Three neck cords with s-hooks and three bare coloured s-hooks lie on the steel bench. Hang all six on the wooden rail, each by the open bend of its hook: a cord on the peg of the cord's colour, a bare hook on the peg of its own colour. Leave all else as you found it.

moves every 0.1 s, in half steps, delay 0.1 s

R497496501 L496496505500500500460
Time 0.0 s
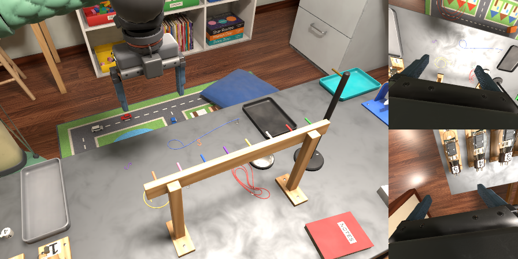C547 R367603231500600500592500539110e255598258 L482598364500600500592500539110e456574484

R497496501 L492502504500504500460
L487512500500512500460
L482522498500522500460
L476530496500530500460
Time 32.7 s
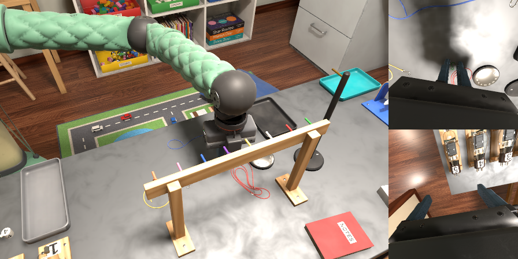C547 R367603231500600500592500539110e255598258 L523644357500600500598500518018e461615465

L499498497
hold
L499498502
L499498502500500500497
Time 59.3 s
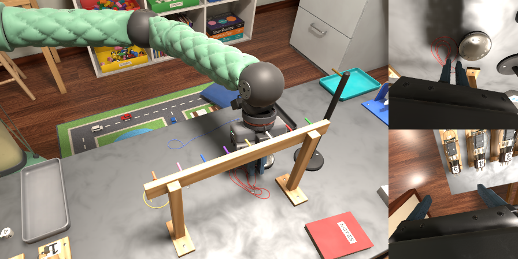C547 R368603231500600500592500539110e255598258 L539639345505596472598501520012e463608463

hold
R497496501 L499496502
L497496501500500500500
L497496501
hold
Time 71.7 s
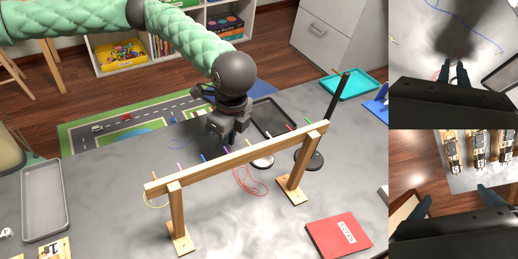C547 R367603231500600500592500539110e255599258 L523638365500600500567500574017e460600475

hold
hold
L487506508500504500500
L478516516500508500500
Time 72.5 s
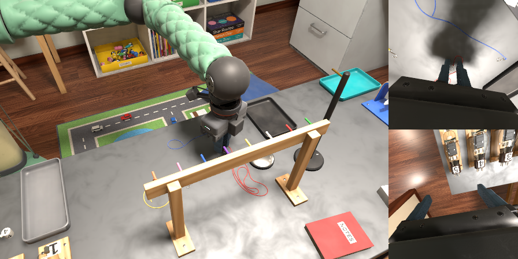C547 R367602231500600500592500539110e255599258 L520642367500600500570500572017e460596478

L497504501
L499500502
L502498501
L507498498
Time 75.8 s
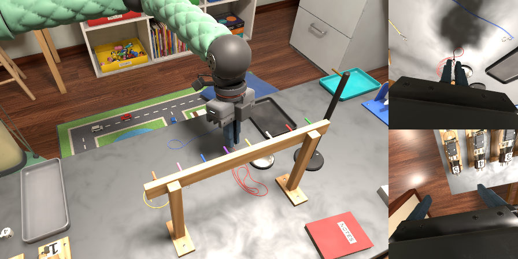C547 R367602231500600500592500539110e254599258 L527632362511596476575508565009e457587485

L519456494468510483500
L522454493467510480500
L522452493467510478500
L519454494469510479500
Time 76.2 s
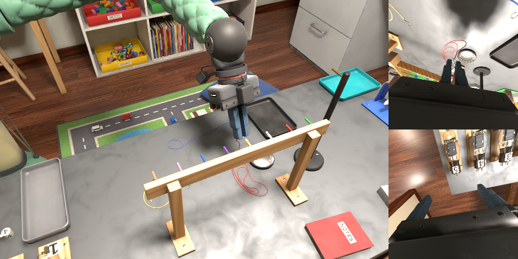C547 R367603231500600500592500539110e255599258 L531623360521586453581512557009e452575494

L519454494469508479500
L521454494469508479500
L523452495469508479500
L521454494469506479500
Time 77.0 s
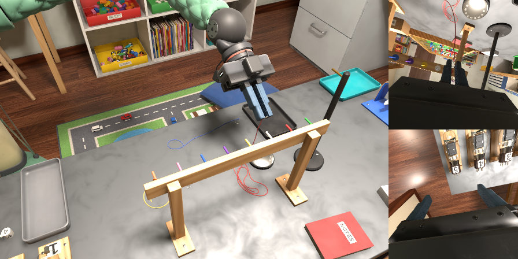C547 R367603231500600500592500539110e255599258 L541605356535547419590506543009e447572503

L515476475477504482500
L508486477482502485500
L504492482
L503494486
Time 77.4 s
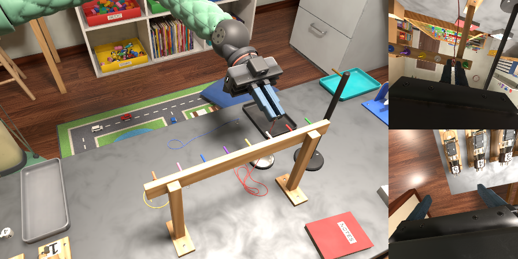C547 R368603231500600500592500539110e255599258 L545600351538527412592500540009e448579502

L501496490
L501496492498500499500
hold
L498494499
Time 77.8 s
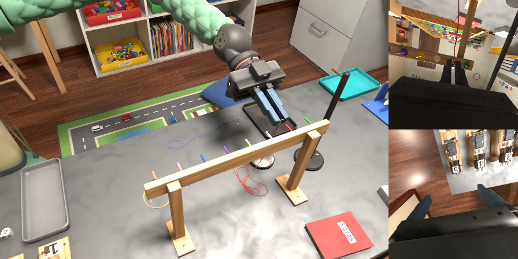C547 R367603231500600500592500539110e255599258 L546600349538526411592500540009e450581500

hold
L498496499
hold
hold
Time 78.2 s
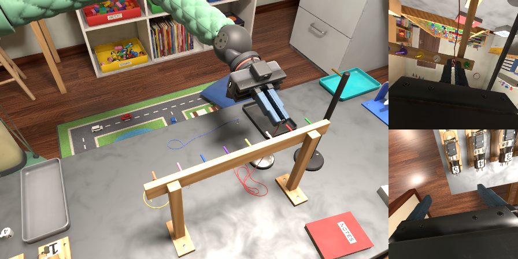C547 R367603231500600500592500539110e255599258 L547600348539525411592500540009e450581500

hold
hold
hold
hold
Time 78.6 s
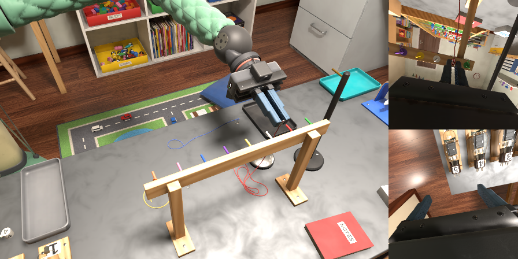C547 R367603231500600500592500539110e255599258 L547600348539525411592500540009e450581499

L499494497
L500494494
L501494492
L500494494
L499494496
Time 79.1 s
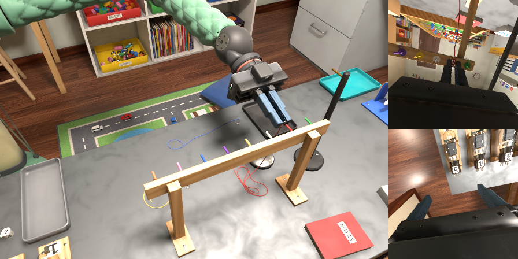C547 R367603231500600500592500539110e255599258 L547600347538526411592500540009e451582498

L499494496
L501496492
L501496490
L501496490
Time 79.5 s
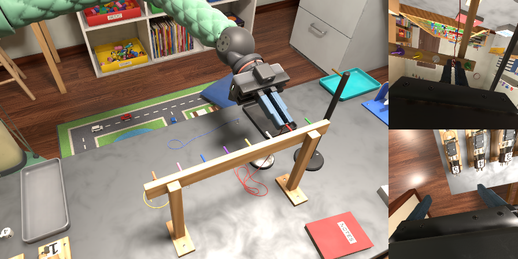C547 R367603231500600500592500539110e255599258 L548600345538525411592500540009e451582497

L502494488
L502494488
L502496488
hold
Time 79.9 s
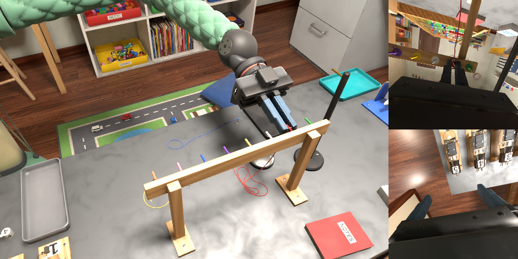C547 R367603231500600500592500539110e255599258 L549600343538526411592500540009e453584495

hold
hold
L497494501
hold
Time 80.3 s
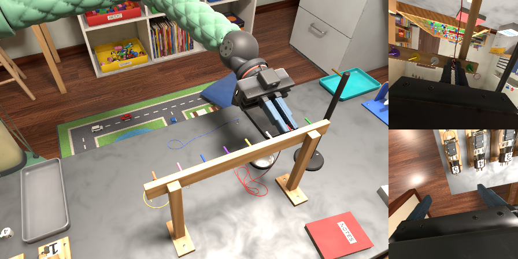C547 R367603231500600500592500539110e255599258 L549600342538525411592500540009e453584494

hold
hold
hold
L497494501500500500508
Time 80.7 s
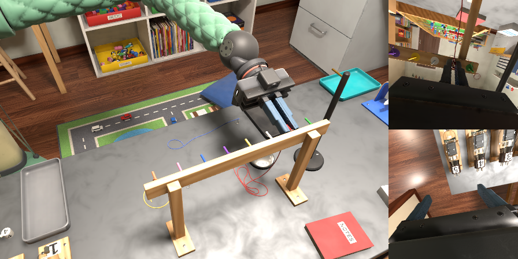C547 R367603231500600500592500539110e255599258 L550600342538525411592500540009e453584494

L497496501
hold
hold
hold
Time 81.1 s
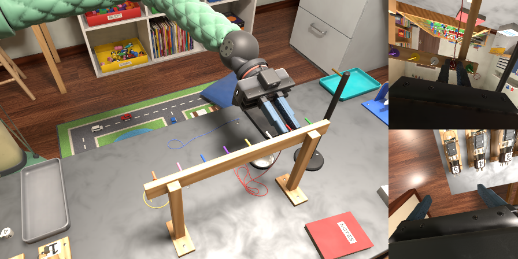C547 R367603231500600500592500539110e255599258 L550600342538526411592500540017e453584494

hold
hold
hold
L486496523
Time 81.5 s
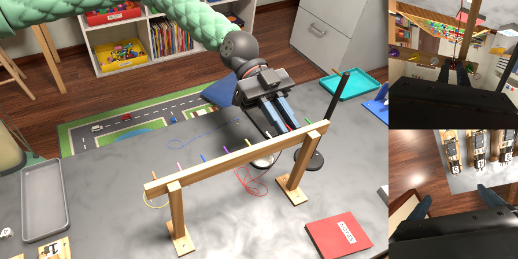C547 R367603231500600500592500539110e255599258 L550600342538526411592500540017e453584494

L473498542502500501500
L463502547507498511500
L456512531516496522500
L452520517521494526500
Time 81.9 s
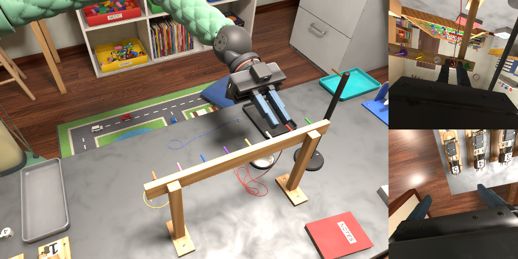C547 R367602231500600500592500539110e255599258 L545601348538529412591502540017e450579500

L452526505522492529500
L454526499522492529500
R497496501 L453524495522490529500
L455522495521490526500
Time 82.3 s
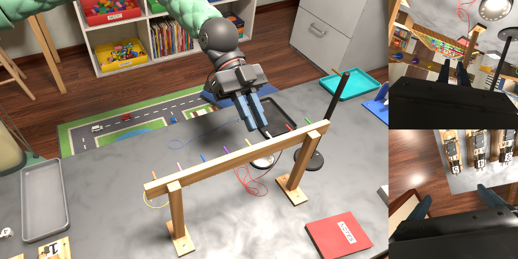C547 R367603231500600500592500539110e255599258 L535607350535549420587514547017e448571501

L453522495521488526500
L453524495523488527500
L453524495523488525500
L453524497523486525500
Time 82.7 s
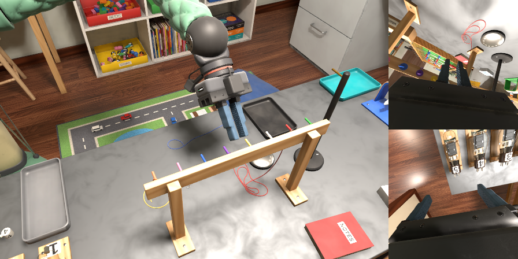C547 R367602231500600500592500539110e255599258 L526613349529568432579523557017e449570498

L453522497523484525500
L453522497524484523500
L454522497525484521500
L453522497525484521500
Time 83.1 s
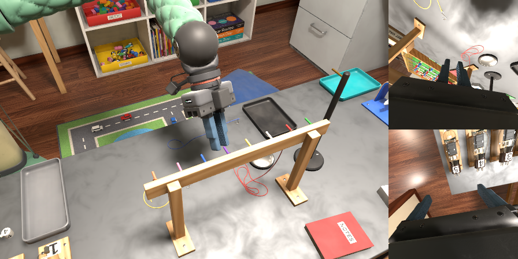C547 R367603231500600500592500539110e255599258 L516619347522583448567525570017e453576492

L453522497525482521500
L453522497525482519500
L453522497528482518500
L455522495526482517500
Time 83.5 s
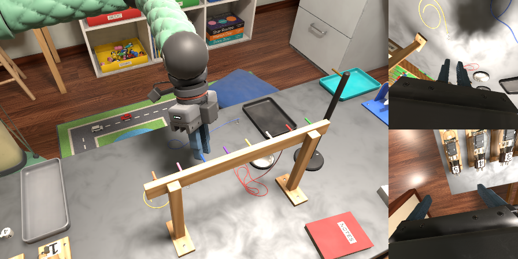C547 R367603231500600500592500539110e255599258 L507625346514593467553521582017e458588484

L458526492526480515500
L466528488526480515500
L474532485527482513500
L487528483522486510500
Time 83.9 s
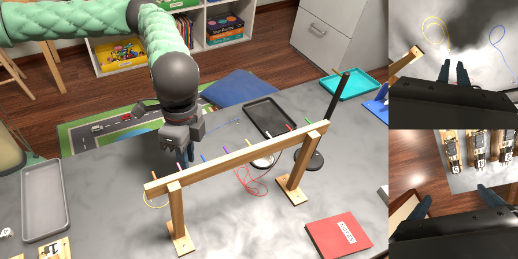C547 R367602231500600500592500539110e255599258 L498631345506599488539509592017e461604470

L495522484516490508500
R497496503 L499516489
L501510492
R497496503 L501504496
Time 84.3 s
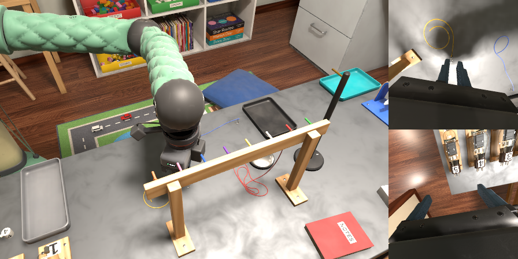C547 R367603231500600500592500539110e255599258 L497637341500600500531500595017e463614459

hold
hold
L497496501
hold
L497496501
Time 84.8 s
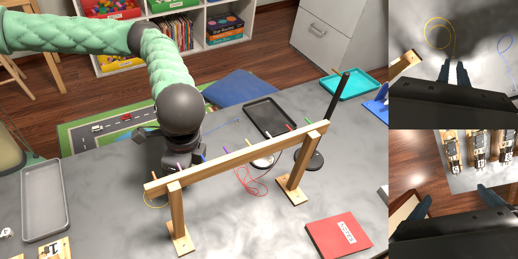C547 R367603231500600500592500539110e255599258 L497638340500600500531500595017e463615458

L497500501
L498514499500498500500
L498526499
L498526499
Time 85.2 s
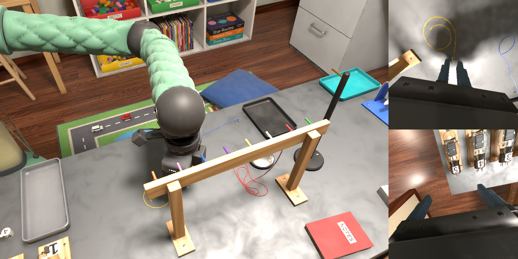C547 R367603231500600500592500539110e255599258 L498640340500600500530500595017e462615458

L497516501
L497506501
L497502501
hold
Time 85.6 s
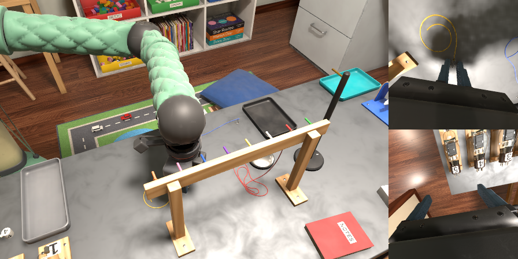C547 R367603231500600500592500539110e255599258 L498644340500600500530500595017e462616459

hold
L497500501500500500497
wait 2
L497500501500500500497
hold
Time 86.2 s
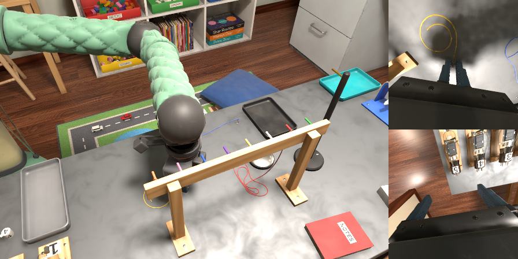C547 R367603231500600500592500539110e255599258 L498644340500600500530500595015e462616459

L497500501500500500497
hold
hold
hold
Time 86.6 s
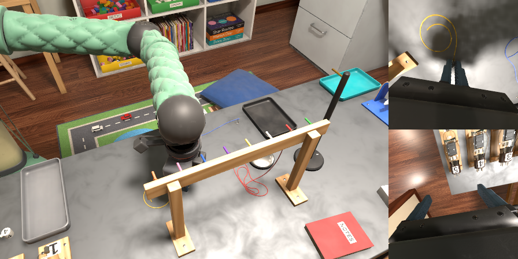C547 R367603231500600500592500539110e255599258 L498644340500600500530500595009e462616459

hold
L497482501498500499500
L500464500492502497500
L503454499483508494500
L504454499473512491500
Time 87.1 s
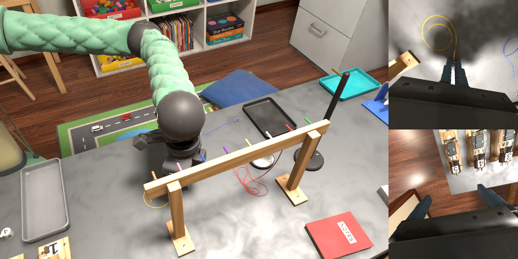C547 R368603231500600500592500539110e255599258 L498641340501600498531502595009e462615460

L509452503468512487500
L514454503468514487500
L518456504468514487500
L521458505468512487500
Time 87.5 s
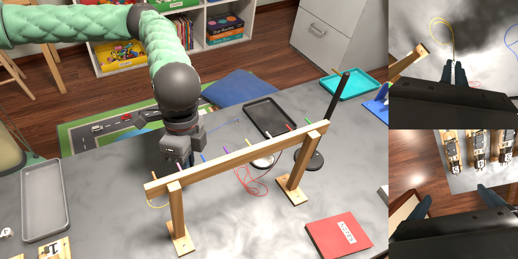C547 R367602231500600500592500539110e255599258 L500632340508597477541518590009e461605471

L522460510469512485500
L522460510470512483500
L524460510470512483500
L526460511468512483500
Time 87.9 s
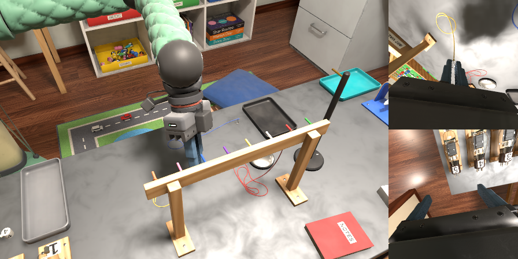C547 R367603231500600500592500539110e255599258 L505624341515588455551532580009e457584486

L523460512470512483500
L525460513470512481500
L525460513468510481500
L525460513468510481500
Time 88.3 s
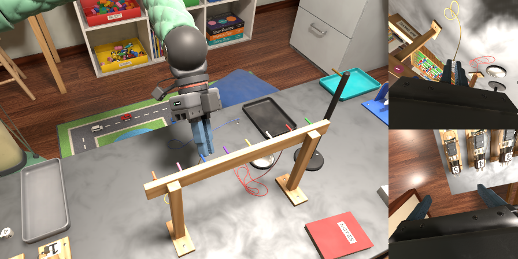C547 R367603231500600500592500539110e255599258 L511617343520574436563541566009e450567495

R496496501 L523458512471508480500
L524458510471508480500
L524458510471508480500
L525460506472506478500
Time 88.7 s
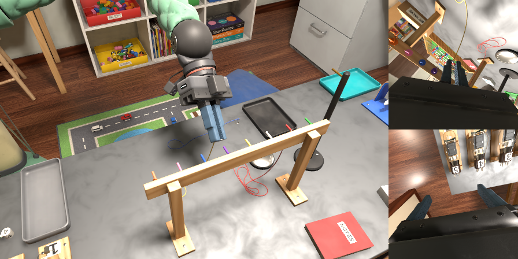C547 R367602231500600500592500539110e255599258 L517608345525555420573544552009e446564502

L527462496472504478500
R497498501 L526468486474504478500
L519478481477504482500
L509488480483502488500
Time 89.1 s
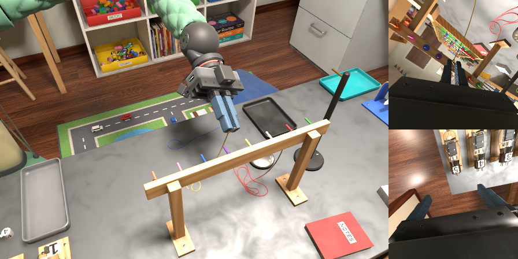C547 R367603231500600500592500539110e255599258 L523601344528533410582541541009e446573505

L504492482492500493500
L503494486
L501494490
L500496494
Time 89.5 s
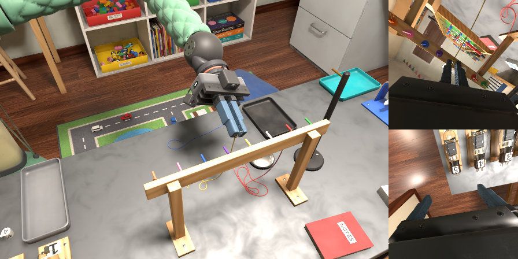C547 R367603231500600500592500539110e255599258 L525600340529524407585539537009e448578503

L499496496
hold
hold
R497496501
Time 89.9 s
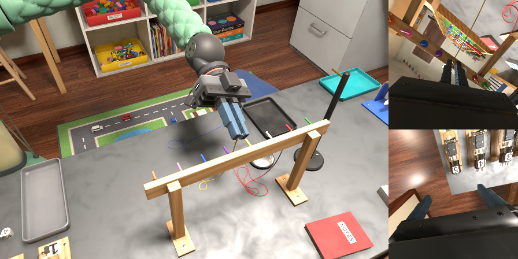C547 R367603231500600500592500539110e255599258 L526600339529524407584539537009e449579502

hold
hold
hold
L499496496
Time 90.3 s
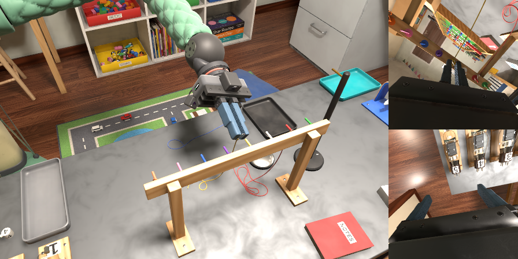C547 R367603231500600500592500539110e255599258 L525600339529524407584539537009e449579502

L501496492
L501496492
L500494494
L499494496
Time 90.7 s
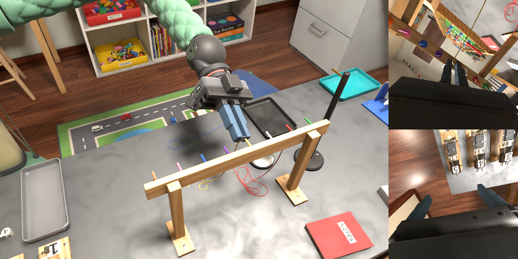C547 R367603231500600500592500539110e255599258 L526600338529524407584539537009e449579500

L499496496
L502496494
L503494492
L502494488
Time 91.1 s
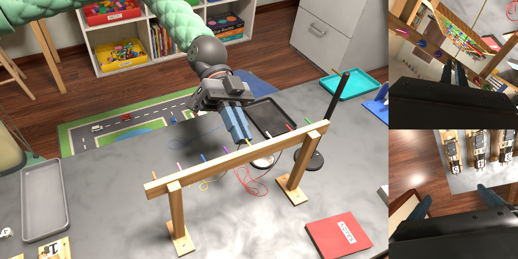C547 R367603231500600500592500539110e255599258 L527600336529524407584539537009e450580499

L503496486
L503496486
L501494490
L499494496
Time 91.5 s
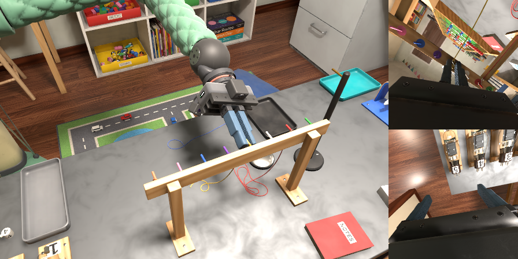C547 R367603231500600500592500539110e255599258 L528600333529524407584539537009e452582496

hold
hold
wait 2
L498496499500500500508
hold
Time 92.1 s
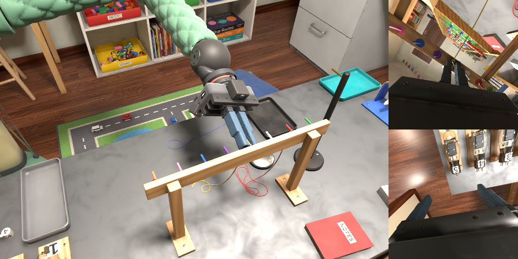C547 R367603231500600500592500539110e255599258 L528600333529524407584539537009e452582496

L497496501
hold
L496496501
hold
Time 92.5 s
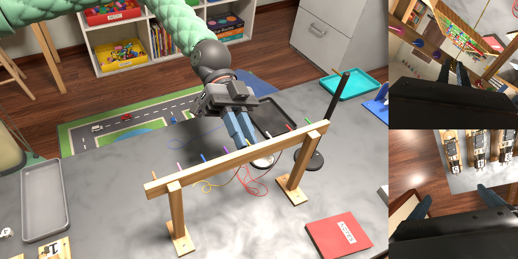C547 R367603231500600500592500539110e255599258 L528600333529524407584539537017e452582496

hold
hold
L496496505
L487496525
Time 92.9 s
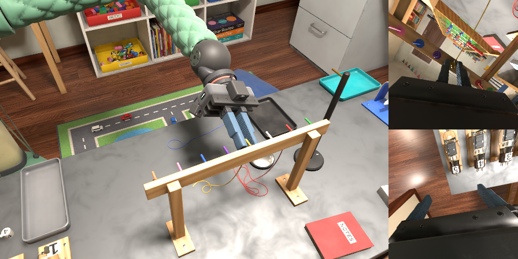C547 R367603231500600500592500539110e255599258 L528601333529524407584539537017e452582496

L480496546501502498500
L482500553513504494500
L488508549525506488500e489470513
L492516542532508486500e495472502
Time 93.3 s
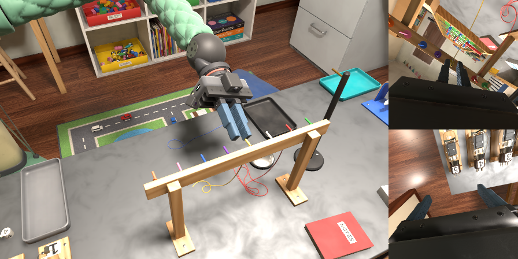C547 R367602231500600500592500539110e255599258 L526601340528527408586536537017e448578502

L495518539534510486500
L502520539534512486500
L504520539534512486500
L504522539534514486500
